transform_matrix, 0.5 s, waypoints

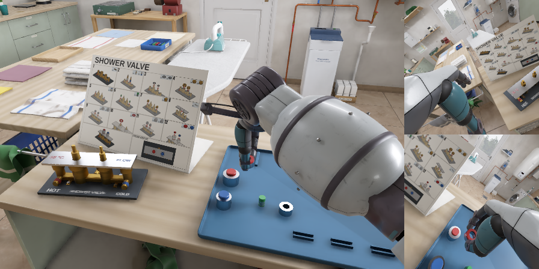R 799 -310 104, 0 0 -100, 100 -3 0, 27, tips 21 34 153, 34 80 155, 9 82 154. L 674 349 315, 0 0 -100, -100 0 0, 119, tips 21 14 152, 30 -130 154, 6 -130 154. Camera 165 -341 547, 84 19 -51, 22 -98 -1
right matrix: 0.026 1.000 -0.001 0.799 1.000 -0.026 0.002 -0.310 0.002 -0.001 -1.000 0.104; gripper: 0.027; thumb: 0.021 0.034 0.153; index: 0.034 0.080 0.155; middle: 0.009 0.082 0.154
left matrix: 0.000 -1.000 0.001 0.674 -1.000 0.000 -0.001 0.349 0.001 -0.001 -1.000 0.315; gripper: 0.119; thumb: 0.021 0.014 0.152; index: 0.030 -0.130 0.154; middle: 0.006 -0.130 0.154

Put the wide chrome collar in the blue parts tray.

right matrix: 0.046 0.999 0.006 0.814 0.999 -0.046 0.000 -0.414 0.000 0.006 -1.000 0.062; gripper: 0.012; thumb: 0.024 0.056 0.147; index: 0.032 0.068 0.151; middle: 0.008 0.073 0.151
left matrix: 0.000 -1.000 0.000 0.673 -1.000 0.000 0.000 0.349 0.000 0.000 -1.000 0.314
